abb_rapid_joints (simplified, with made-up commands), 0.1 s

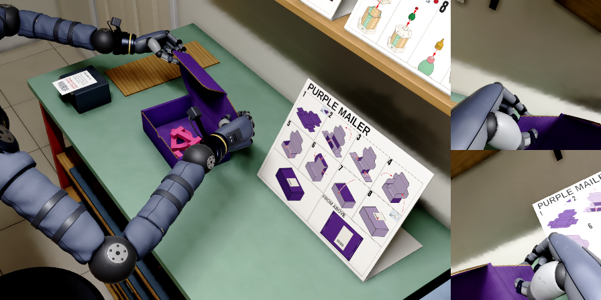R joints 41 48 -46 97 47 -16 80, 661 -152 187, 35 86 -37, 93 -29 22, 7, tips 15 31 124, 15 62 126, 6 44 74, -10 40 66, -21 39 60. L joints 51 56 -65 105 -4 -21 140, 644 159 188, 45 -82 -36, -89 -39 -22, 7, tips 15 -30 124, 16 -61 125, 6 -44 74, -10 -40 66, -22 -39 60. Torso joints 682. Base. Camera 96 -1261 1182, 33 67 -67, 90 -44 -1
T_ROB_R: MoveAbsJ [41.1,47.8,-46.1,97.2,47.0,-16.4,79.6], v10, fine, tool0;
T_ROB_R: g_MoveTo 6.8;
T_ROB_R: Set_thumb [15.1,30.7,124.3];
T_ROB_R: Set_index [15.3,61.5,125.7];
T_ROB_R: Set_middle [6.4,43.5,74.4];
T_ROB_R: Set_ring [-9.7,40.4,66.0];
T_ROB_R: Set_little [-21.4,39.0,59.7];
T_ROB_L: MoveAbsJ [51.0,56.1,-64.8,105.2,-3.8,-20.8,139.9], v10, fine, tool0;
T_ROB_L: g_MoveTo 7.3;
T_ROB_L: Set_thumb [15.0,-29.9,124.2];
T_ROB_L: Set_index [15.5,-60.7,125.1];
T_ROB_L: Set_middle [6.2,-43.6,74.1];
T_ROB_L: Set_ring [-9.9,-40.2,65.9];
T_ROB_L: Set_little [-21.7,-39.2,59.6];
Set_torso [682.1];
Set_base [0.0,0.0,0.0];

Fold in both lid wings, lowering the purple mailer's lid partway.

T_ROB_R: MoveAbsJ [40.9,47.5,-45.7,97.1,46.5,-16.6,79.8], v20, fine, tool0;
T_ROB_R: g_MoveTo 4.6;
T_ROB_R: Set_thumb [15.1,34.7,124.3];
T_ROB_R: Set_index [15.2,64.4,125.2];
T_ROB_R: Set_middle [6.3,43.5,74.5];
T_ROB_R: Set_ring [-9.7,40.5,66.1];
T_ROB_R: Set_little [-21.1,39.7,59.8];
T_ROB_L: MoveAbsJ [51.0,55.9,-64.9,105.1,-3.8,-21.1,139.9], v20, fine, tool0;
T_ROB_L: g_MoveTo 5.0;
T_ROB_L: Set_thumb [15.1,-33.8,124.2];
T_ROB_L: Set_index [15.4,-62.9,125.6];
T_ROB_L: Set_middle [6.2,-43.7,74.1];
T_ROB_L: Set_ring [-9.9,-40.2,66.1];
T_ROB_L: Set_little [-21.3,-39.3,59.1];
